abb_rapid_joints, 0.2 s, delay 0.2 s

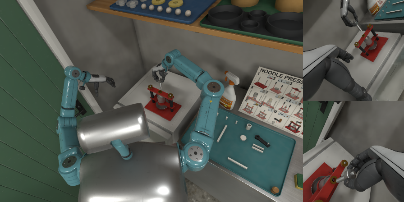R joints 105 31 -86 68 103 -65 -13, 613 -139 233, -1 0 -100, 65 76 -1, 20, tips 15 26 124, 24 62 125, 6 62 125. L joints 79 30 -31 81 77 -101 -21, 552 198 271, 0 0 -100, -50 86 0, 96, tips 15 12 123, 21 -106 124, 4 -106 125. Torso joints 343. Base. Camera -199 -162 986, 65 8 -76, -5 -99 -15
T_ROB_R: MoveAbsJ [104.6,31.3,-86.2,68.2,102.6,-64.8,-13.3], vmax, fine, tool0;
T_ROB_R: g_MoveTo 20.4;
T_ROB_R: Set_thumb [14.6,26.4,123.9];
T_ROB_R: Set_index [24.3,61.8,125.4];
T_ROB_R: Set_middle [6.0,61.9,125.0];
T_ROB_L: MoveAbsJ [79.4,30.2,-30.9,80.8,77.5,-100.7,-20.9], vmax, fine, tool0;
T_ROB_L: g_MoveTo 96.0;
T_ROB_L: Set_thumb [15.2,12.0,123.1];
T_ROB_L: Set_index [21.2,-105.7,124.2];
T_ROB_L: Set_middle [4.1,-106.2,125.3];
Set_torso [342.6];
Set_base [0.0,0.0,0.0];

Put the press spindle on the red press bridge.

T_ROB_R: MoveAbsJ [101.7,30.3,-86.8,67.9,101.0,-61.7,-13.5], vmax, fine, tool0;
T_ROB_R: g_MoveTo 5.6;
T_ROB_R: Set_thumb [15.5,41.3,119.9];
T_ROB_R: Set_index [22.9,54.2,123.1];
T_ROB_R: Set_middle [5.7,54.5,122.0];
T_ROB_L: MoveAbsJ [79.4,30.3,-30.9,80.8,77.5,-100.8,-20.9], vmax, fine, tool0;
Set_base [-0.1,0.1,0.0];
